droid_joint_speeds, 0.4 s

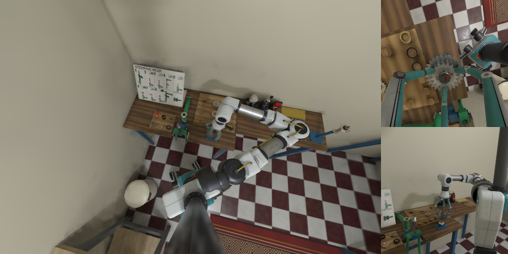R joints 99 89 -92 134 -89 91 126, 313 -317 887, 0 0 -100, -15 99 0, 59, tips 0 -35 199, 32 18 199, -31 18 199. Torso joints 284. Base. Camera 105 -33 1783, 33 -14 -93, -41 -91 0

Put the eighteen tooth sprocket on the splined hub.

[0.00, 0.00, 0.00, 0.00, 0.00, 0.00, 0.00, 0.56, 0.000, -0.030, 0.002, 0.033, 0.020, 0.003, -0.035, 0.020, 0.002, 0.000, 0.000, 0.000, 0.000]
